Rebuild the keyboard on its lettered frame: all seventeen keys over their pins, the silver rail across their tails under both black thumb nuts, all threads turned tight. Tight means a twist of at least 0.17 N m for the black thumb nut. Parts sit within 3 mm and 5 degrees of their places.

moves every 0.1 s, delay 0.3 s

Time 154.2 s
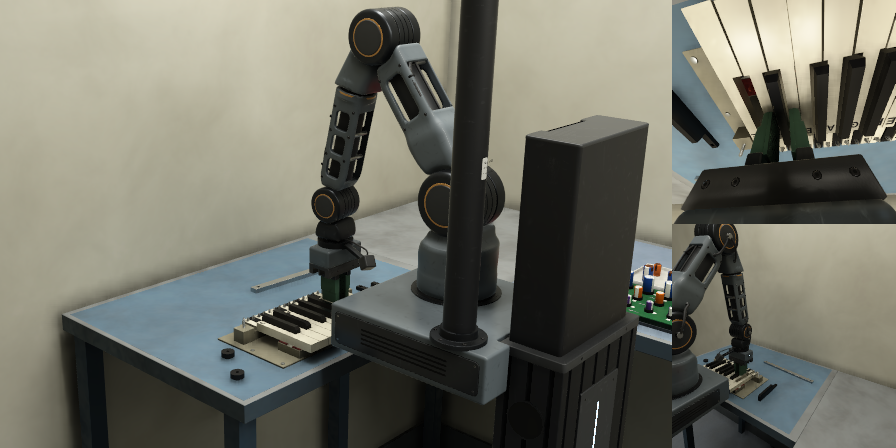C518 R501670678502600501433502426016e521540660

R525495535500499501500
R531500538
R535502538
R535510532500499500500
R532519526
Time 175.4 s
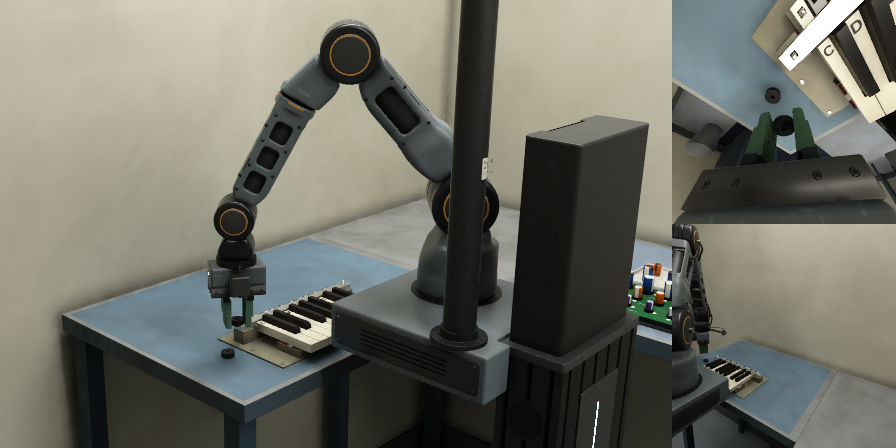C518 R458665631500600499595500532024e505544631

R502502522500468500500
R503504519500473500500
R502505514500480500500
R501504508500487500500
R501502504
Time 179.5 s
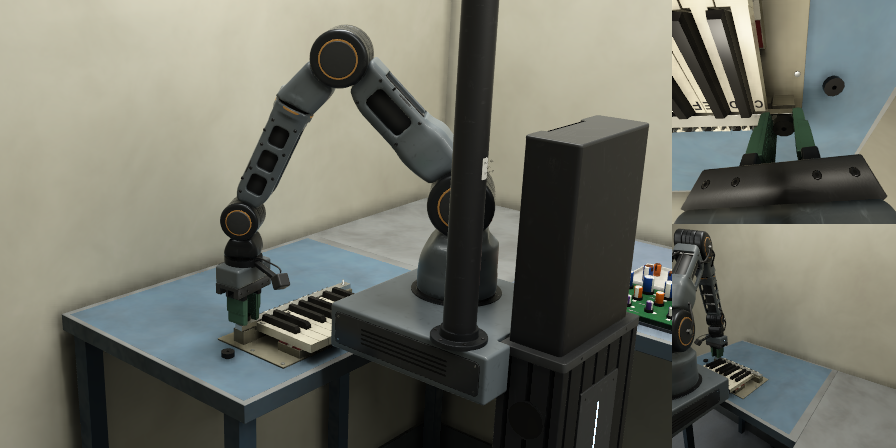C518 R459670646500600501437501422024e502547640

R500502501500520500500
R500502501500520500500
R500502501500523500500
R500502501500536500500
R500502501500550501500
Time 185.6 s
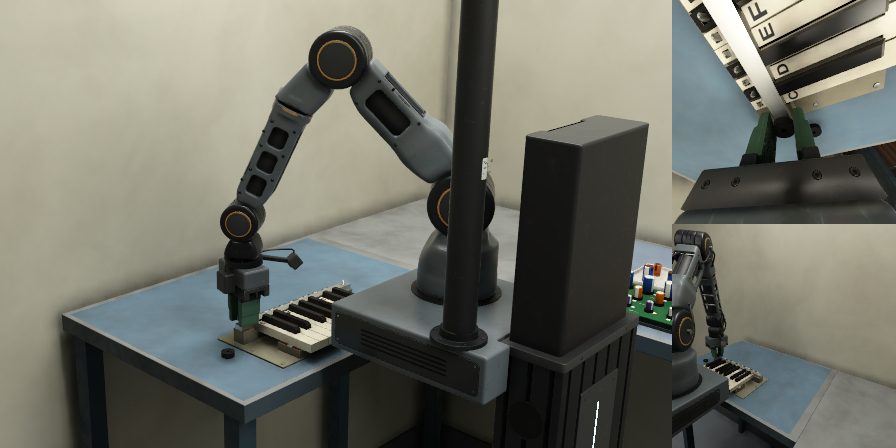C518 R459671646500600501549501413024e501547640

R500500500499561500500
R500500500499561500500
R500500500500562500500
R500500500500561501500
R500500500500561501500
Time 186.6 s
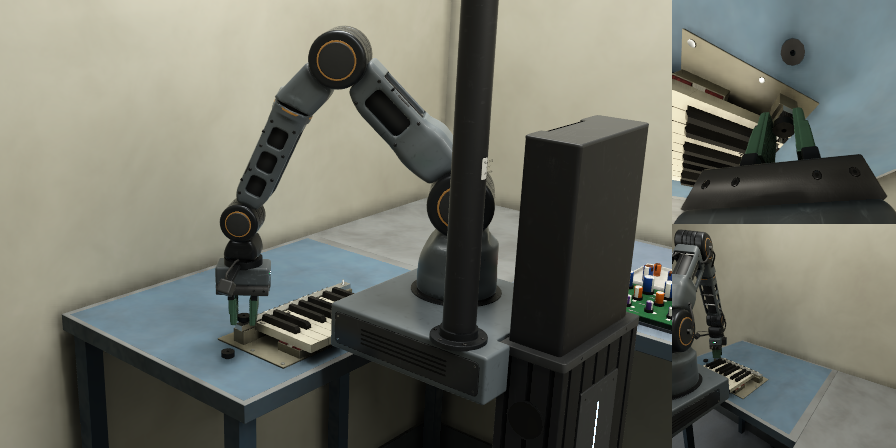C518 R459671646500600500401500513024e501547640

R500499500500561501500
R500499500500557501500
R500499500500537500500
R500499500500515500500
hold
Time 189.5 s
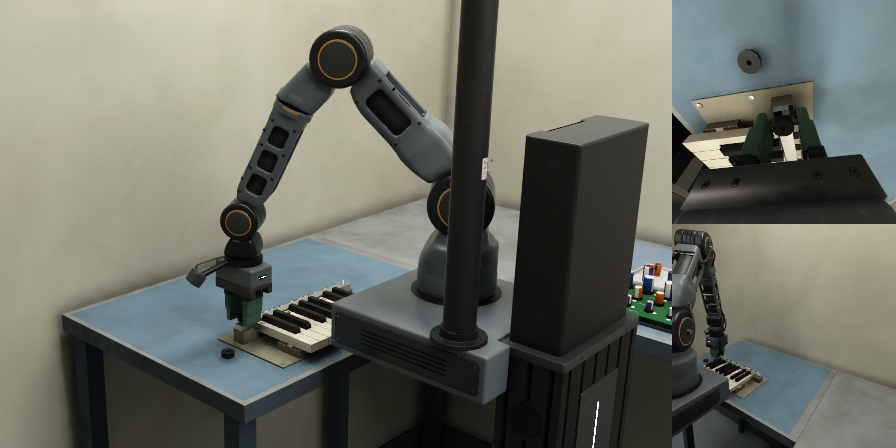C518 R459670646499600501418499557032e502547640

R500500500500443500500
R500500500500444500500
R500500500501444500500
R500500500501443500500
R500500500500443499500
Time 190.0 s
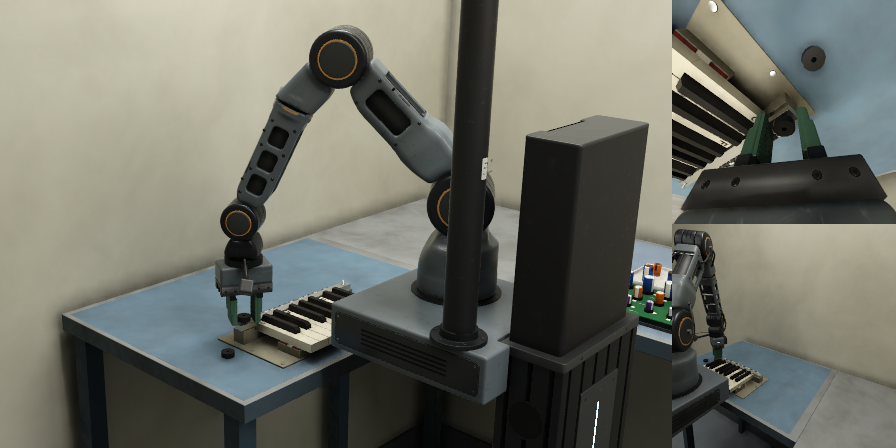C518 R459671646500600500409500458032e502547640

R500500500500443499500
R500500500500443500500
R500499500500443500500
R500500500501443500500
R500500500501443500500
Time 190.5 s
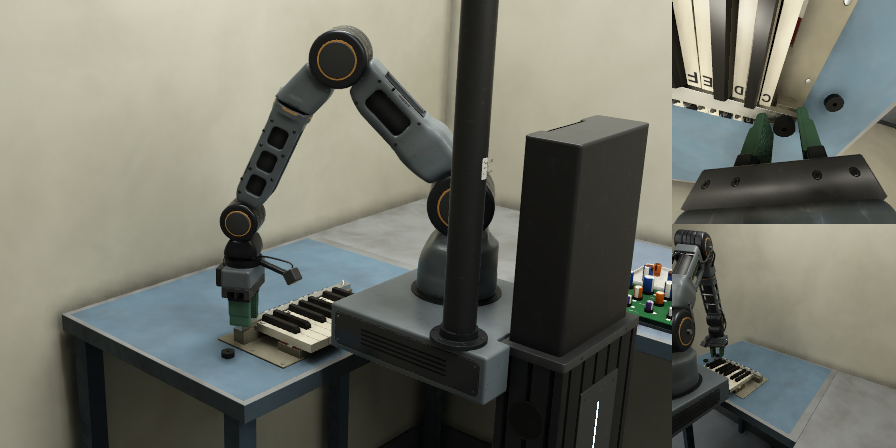C518 R459671646500600500489500401032e502547640

R500500500500443499500
R500500500500443499500
R500500500500443500500
R501500500500443500500
R500499501501443500500
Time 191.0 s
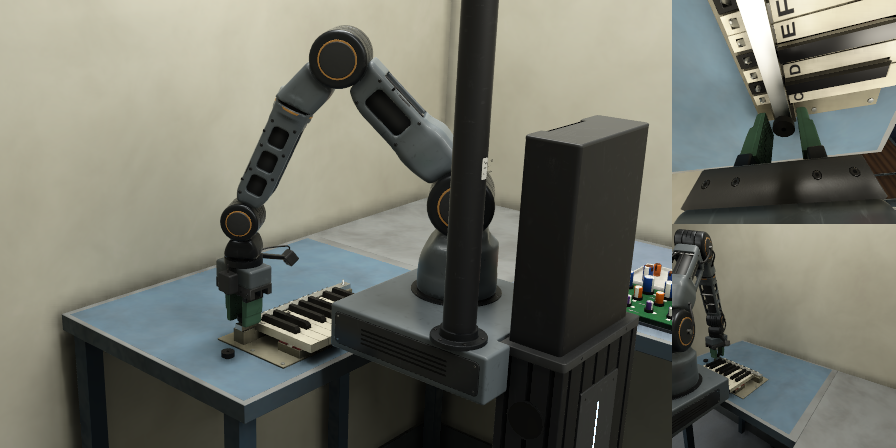C518 R459671646500600500579500439032e502547640

R500500500501443500500
R500500500500443500500
R500501500500447500486
R500500501500466500500
R500500500500488500500
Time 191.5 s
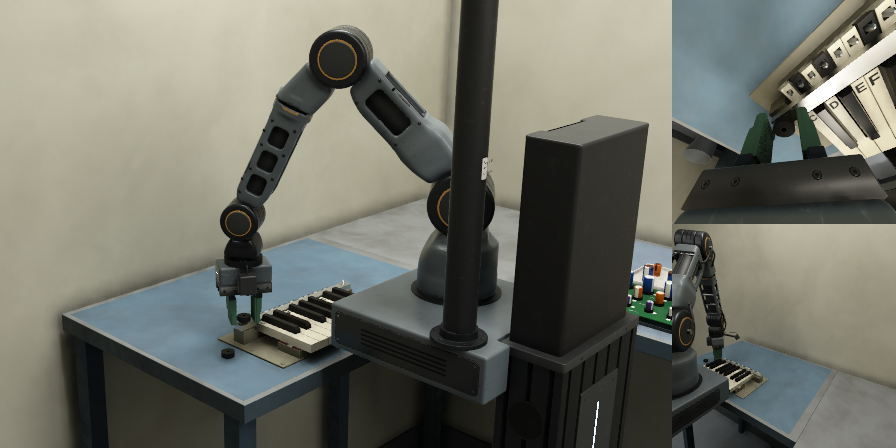C518 R459671646500600501593500537032e502547640

R500500500500507500500
R500500500500519500500
R500500500500535500500
R500500500500549500493
R500500500500555500504
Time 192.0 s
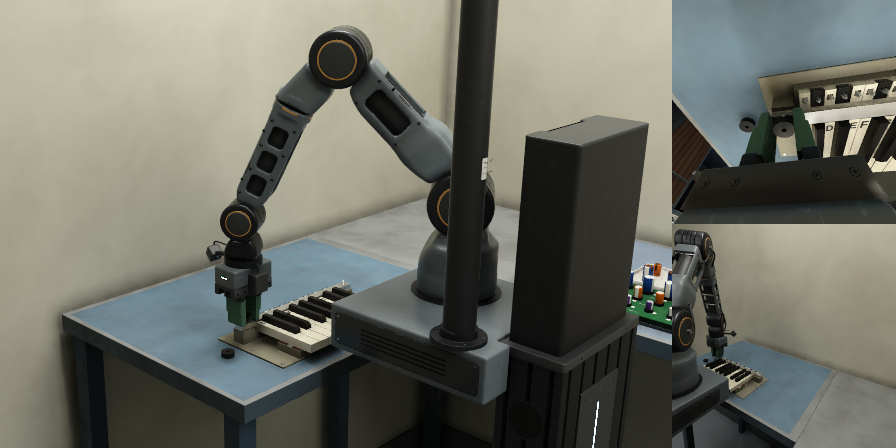C518 R459671646500600500566500575024e501547640

R500500500500554500500
R500500500500542500500
R500500500500528501500
R500500500500520501500
R500500500500519500500
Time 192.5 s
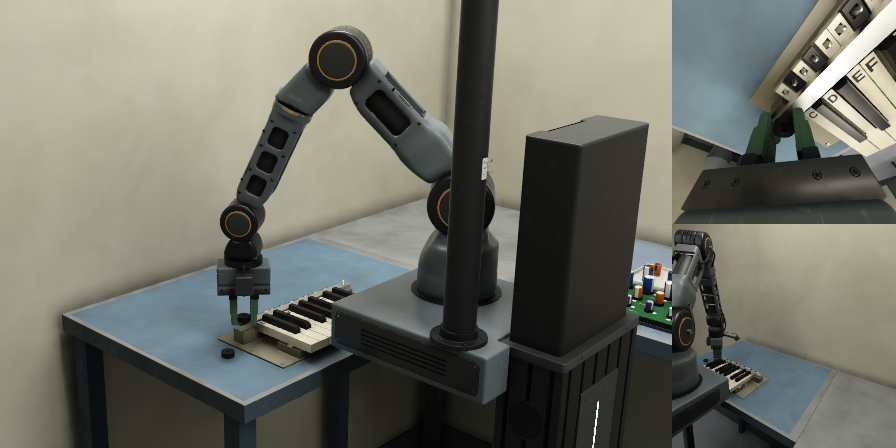C518 R459671646500600501600500503024e501547640

R500500500500519500500
R500500500499521500500
R500500500499534501500
R500500500500548501500
R500500500500555500500
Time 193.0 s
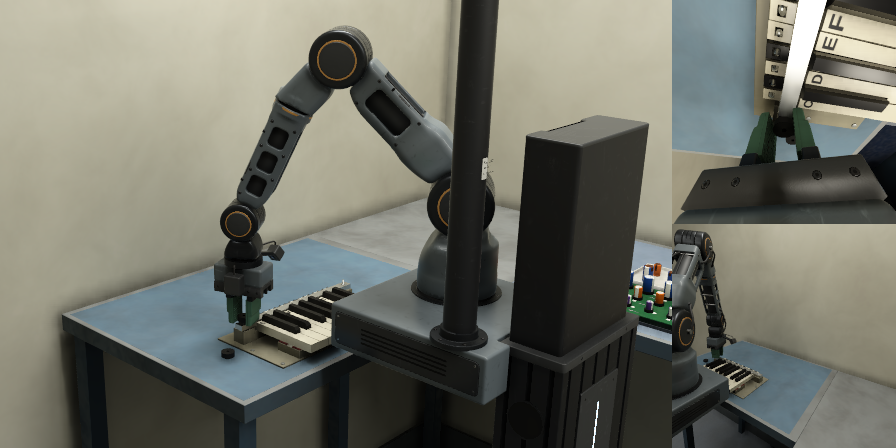C518 R460671646500600501592500461024e501547640

R500500500500556500500
R499500500500557500500
R499499500499557501500
R499499500499557501500
R499499500500556501500
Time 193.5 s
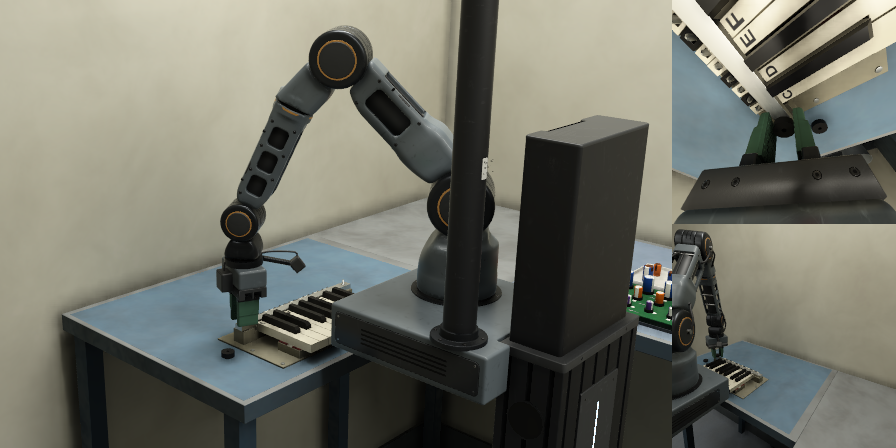C518 R460671646500600501544501410024e501547640

R499499501500556500500
R499499501500554501500
R499499501500542501500
R500499501500528501500
R500499501499521501500
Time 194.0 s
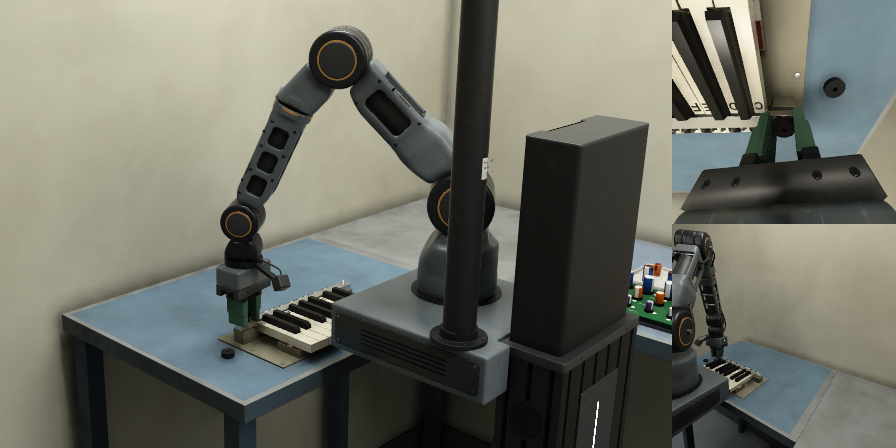C518 R460671646500600501446501416024e501547640

R500499501499519500500
R500499501500519500500
R500499501500521500500
R500499501500533500500
R500499501500547501500
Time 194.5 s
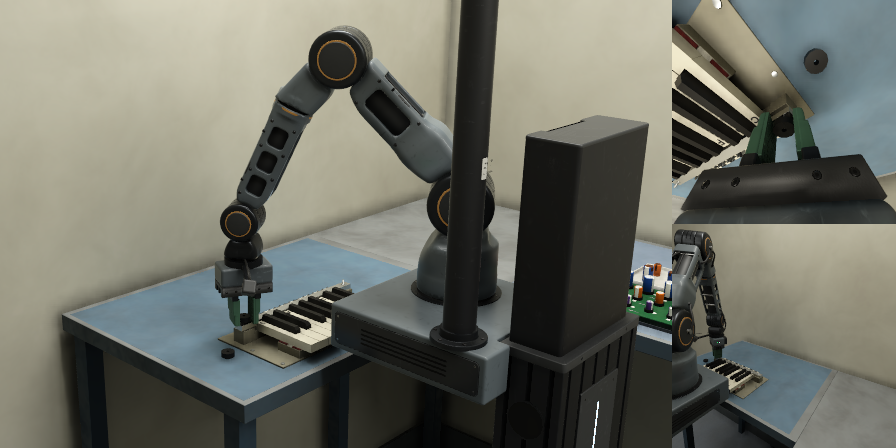C518 R459671646500600500406500466024e501547640

R500499501500555501500
R500499501500557500500
R500499501500557500500
R500499501500557500500
R500499501500557501500
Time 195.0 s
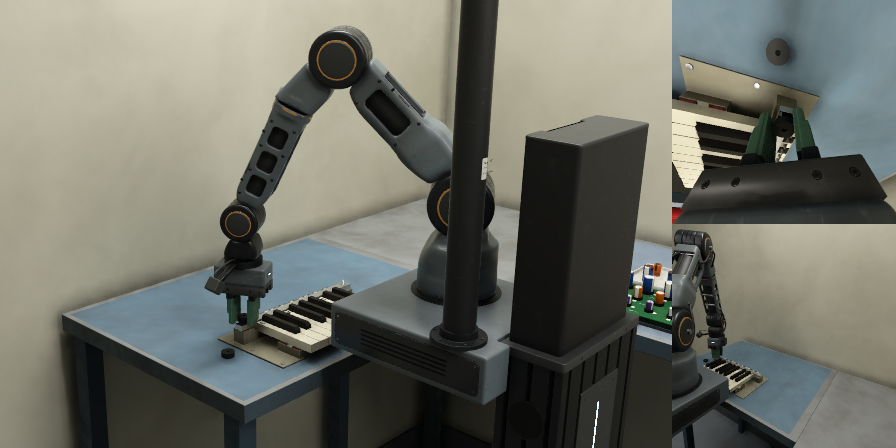C518 R459671646500600500406500533024e501547640

R500499501500553501500
R500499501500534500500
R500499501500513500500
hold
hold
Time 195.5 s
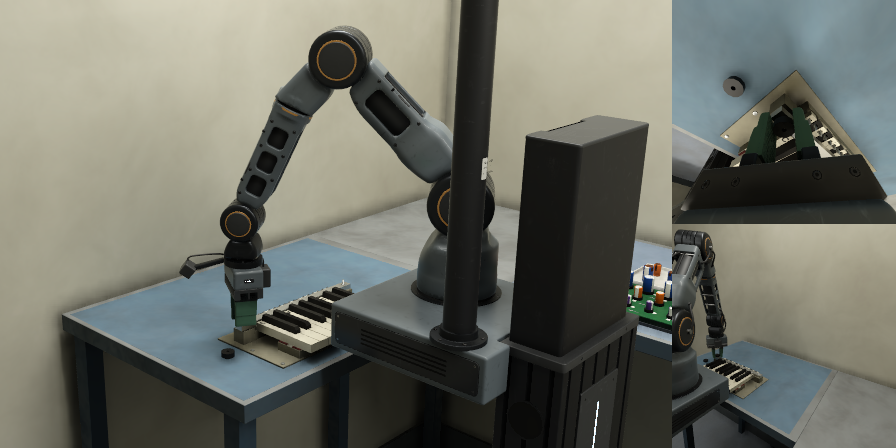C518 R459671646500600501478499598024e501547640

R500499500500499500510
R500499500500498500508
R500499500500492500500
R500499501500484500500
R501500501500467500500
R501500500500452500500
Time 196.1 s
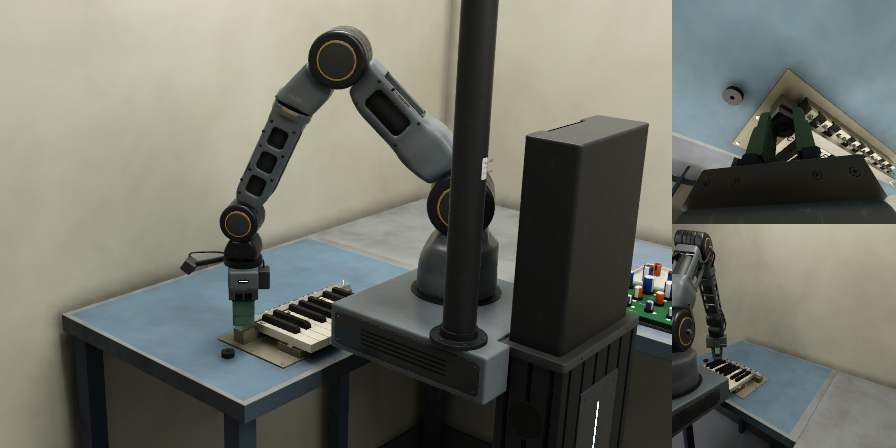C518 R459671646500600501489499599024e501547640

R500500499500445500500
R500500500500443500500
R500500500501444499500
R500500500501443499500
R500500500500443500500
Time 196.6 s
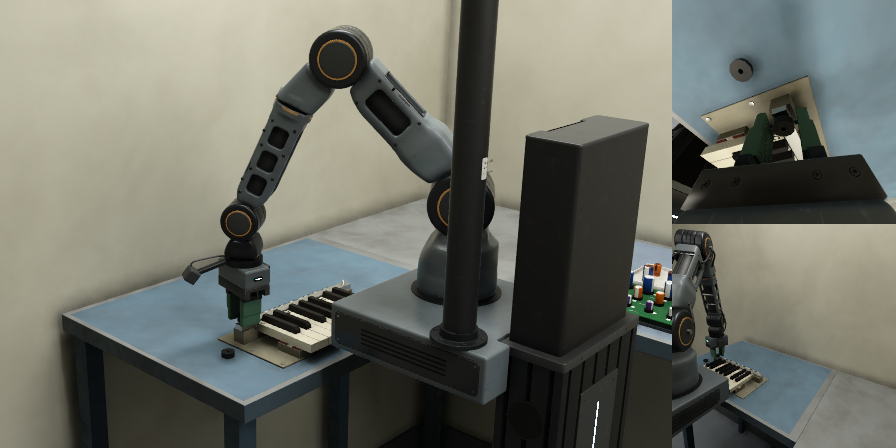C518 R459671646500600500431499573032e502547640

R500500500500443500500
R500500500500443500500
R500500500500443499500
R500500501501444499500
R500500501501443500500
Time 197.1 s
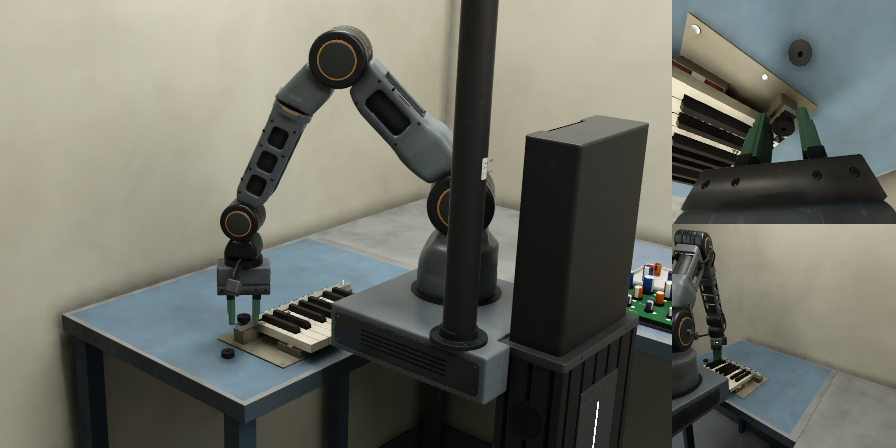C518 R459671646500600501402500479032e502547640

R501500500500443500500
R500500500500443500500
R500500500500443500500
R500500500500443499500
R500500500501443499500
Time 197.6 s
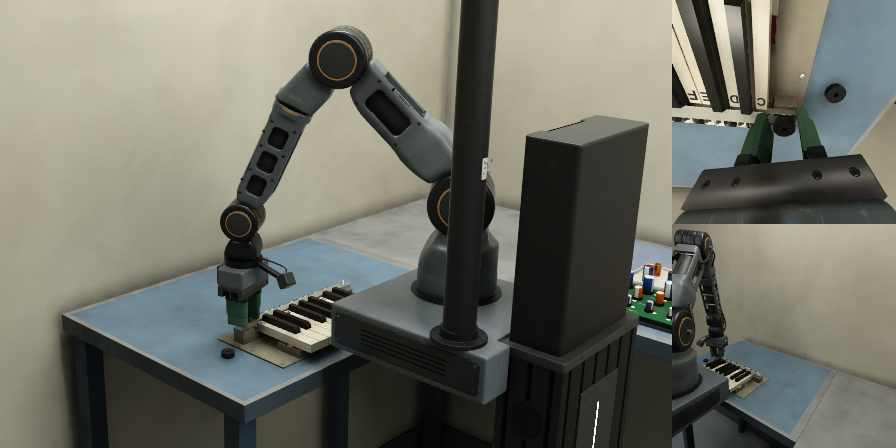C518 R459671646500600501468501405032e501547640

R500500500501443500500
R500499500500444500500
R500499500500443500500
R500500500500444500500
R500500500501443500500
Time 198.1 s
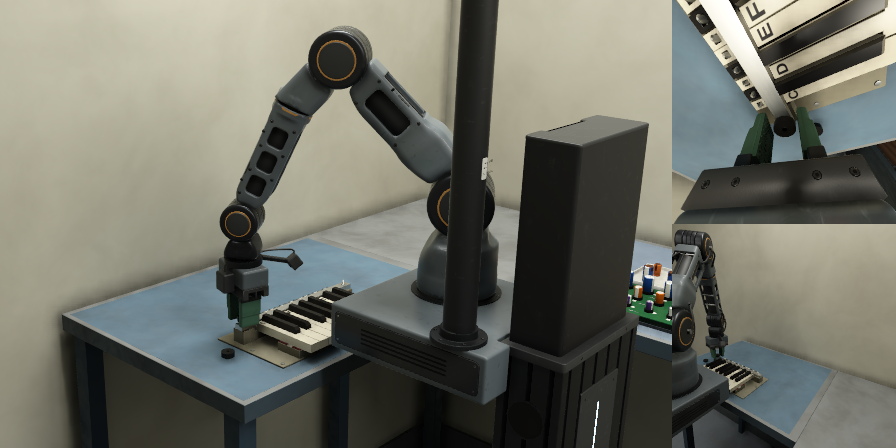C518 R459671646500600501557501418032e501547640

R500500500501443500500
R500500500500443499500
R500500500500443499500
R500500500500447500486
R501500500500466500500
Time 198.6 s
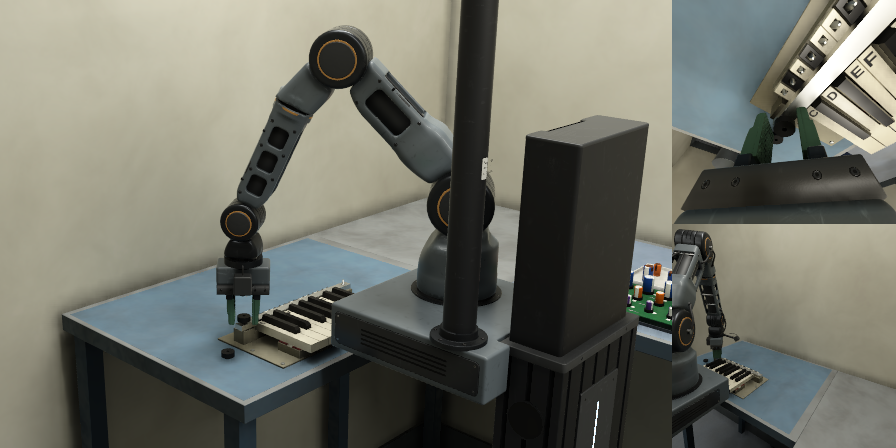C518 R459671646499600501599500517032e502547640

R500500500500488500500
R500500500500506500500
R500500500500518500500
R500500500500535500500
R500500500500549501493
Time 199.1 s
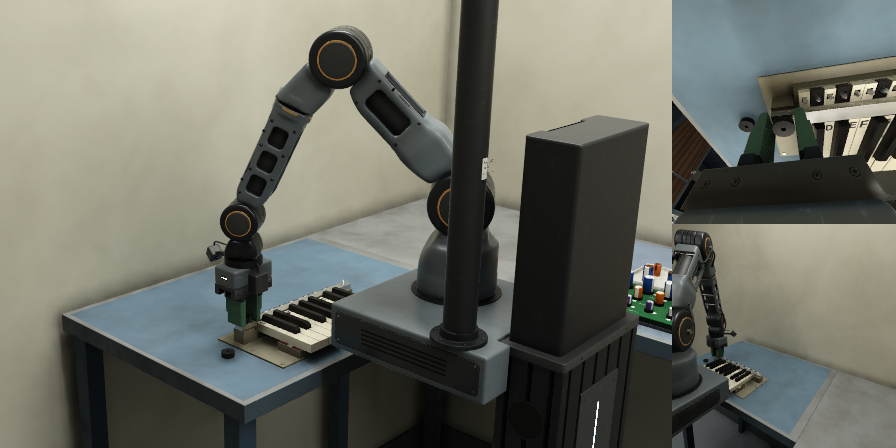C518 R459671646500600500564500577024e501547640

R500500500500556501504
R500500500500556500500
R500500500500556500500
R500500500499556501500
R500500500499557501500
